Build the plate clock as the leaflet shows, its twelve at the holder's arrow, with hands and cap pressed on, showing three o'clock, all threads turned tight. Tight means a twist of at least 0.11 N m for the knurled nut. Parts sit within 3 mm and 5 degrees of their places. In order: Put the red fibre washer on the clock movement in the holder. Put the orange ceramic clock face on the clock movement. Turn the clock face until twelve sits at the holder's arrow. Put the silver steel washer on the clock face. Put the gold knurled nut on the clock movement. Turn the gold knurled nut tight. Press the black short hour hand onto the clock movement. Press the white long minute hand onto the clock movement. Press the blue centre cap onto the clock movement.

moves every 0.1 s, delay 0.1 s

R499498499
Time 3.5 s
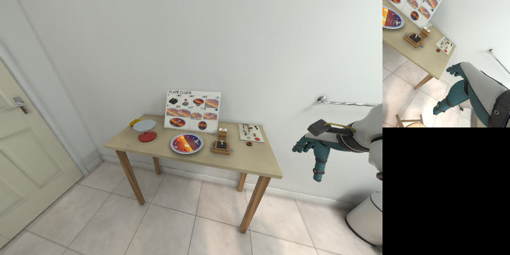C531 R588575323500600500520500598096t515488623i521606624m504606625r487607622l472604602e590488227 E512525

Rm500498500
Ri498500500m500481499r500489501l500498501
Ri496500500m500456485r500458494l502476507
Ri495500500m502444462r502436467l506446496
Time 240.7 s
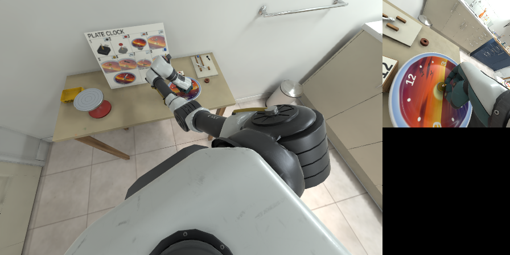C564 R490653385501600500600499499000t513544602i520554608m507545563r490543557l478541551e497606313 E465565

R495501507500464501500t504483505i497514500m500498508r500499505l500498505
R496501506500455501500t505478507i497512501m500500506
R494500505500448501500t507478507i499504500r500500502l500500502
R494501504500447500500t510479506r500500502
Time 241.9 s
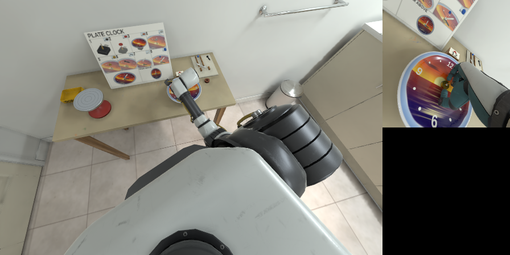C565 R489654387501600500468500595015t517526606i517568607m507544574r490540566l479539560e532623295 E465565

R499498500500475501500
R500498499
hold
R499498498500500500500
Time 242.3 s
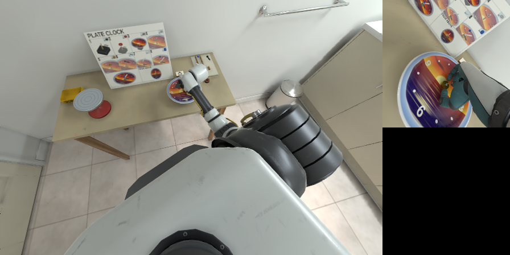C565 R489654387500600500442500581015t517526606i517568607m507544574r490540566l479539560e537622298 E465565

hold
hold
R500499500500501500500t500504500i500495500
R500499500500502500500
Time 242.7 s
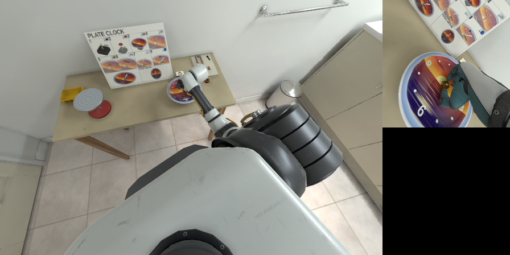C565 R489654387500600500442500581014t517526606i517567607m507544574r490540566l479539560e537622298 E465565

R499499499500503500500i501495500
Rt500502500i501495500
R499498499500502500500t500498500i500499500
R500498499500503500500t501503499i501496498m500500499r500500499l500500499
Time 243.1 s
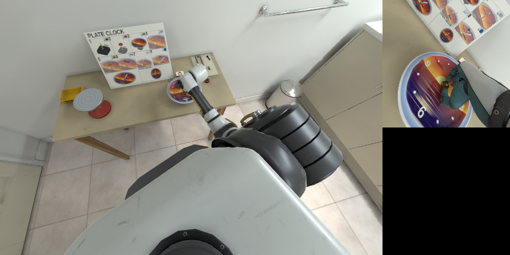C565 R489654387500600500444500583009t517529606i518563608m507544574r490540566l479539560e537622298 E465565

R500499499500504500500t501508496i501492495m500500497r500500497l500500497
R500499498500504500500t501512495i502488494
R499499498500506500500m500500497r500500497
R499499499500510500500t502513495i503487494m500500497r500500497l501501497
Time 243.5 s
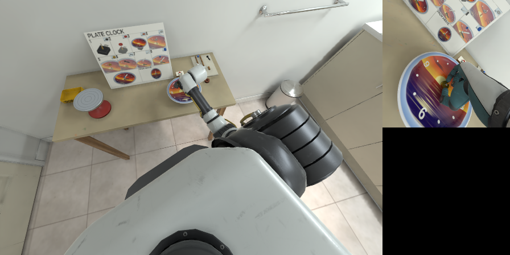C565 R489654387500600500450500586008t517530606i518562607m507544571r490540563l479539557e535623297 E465565

R499499499500517500500i503486494m500500497
R499499499500522500500m500500497r500500497
R499500498500526500500i501486493m500500497r500500497l500500498
R499500498500527499500
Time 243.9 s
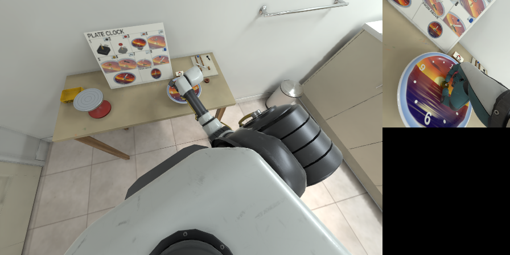C565 R489653387499600500474500597007t514530607i520562608m507544567r491540560l479540554e529624294 E465565

R499500498500527499500t505513493m500500497r499501497l500500498
R499500499500526499500
R499500499500520500500
R498500499500514500500t508513493i502487493m500501498r500501499l500501499
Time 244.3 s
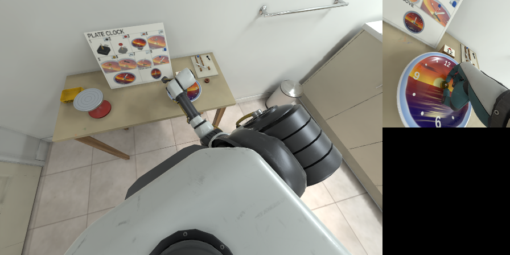C565 R490653387500600500507500600007t512531607i518561608m507544564r490541557l479540552e521624292 E465565

R498500499500510500500
R497500499500509500500
R497500499500509500500i502488494r500502499l500501499
R497500499500511500500
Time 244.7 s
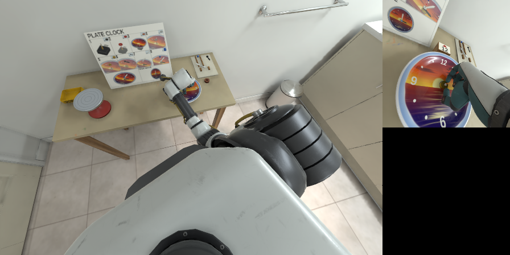C565 R490653387500600500519500598007t513531607i519561608m507545563r490542556l478541552e518623292 E465565

R496500499500516500500
R496500499500521500500
R496500499500519500500
R495500499500514500500
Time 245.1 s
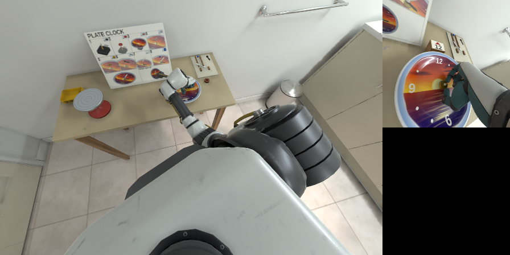C565 R490653387500600500541500591006t512532607i519561608m507545563r490543556l478542551e513622293 E465565

R495500500500510500500t510512493
R495500501500509500500
R495500501500509500500
R494499501500510501500
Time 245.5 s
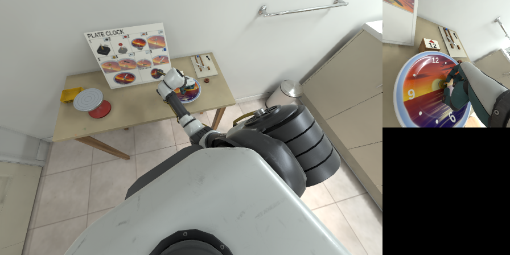C565 R490653386501600500553499585004t513533606i519560607m507545563r490543556l478542551e511621294 E465565

R494499502500516501500
R494499502500521500500
R493499502500519500500
R493499503500513500500t506509495
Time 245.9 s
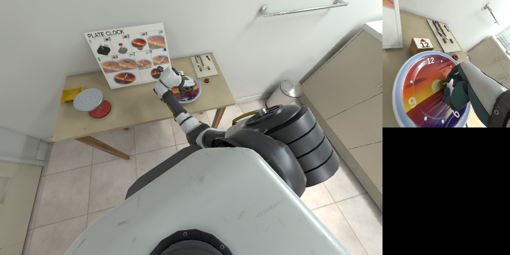C565 R490654386501600500571500570002t513534605i519559607m507545563r490543556l478542551e507619297 E465565

R493499504500510501500
R493499504500509500500t506511495i502487494
R494499504500509500500
R494499504500509500500
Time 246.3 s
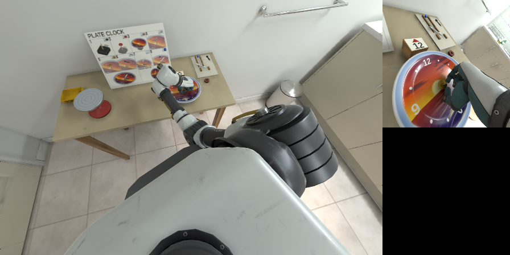C565 R490654386501600500580499560001t511535605i518559608m507545563r490543556l478542551e504617300 E465565

R494499503500515501500
R494499503500521501500
R494499503500525500500
R494499503500526500500
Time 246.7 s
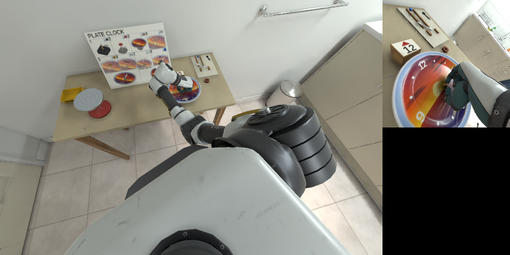C565 R490654386500600500592500538000t509536605i518557607m507545563r490543556l478542551e501613304 E465565

R494499503500526500500
R494499503500526500500
R494499504500524500500
R495499505500520500500t509509497i503487493
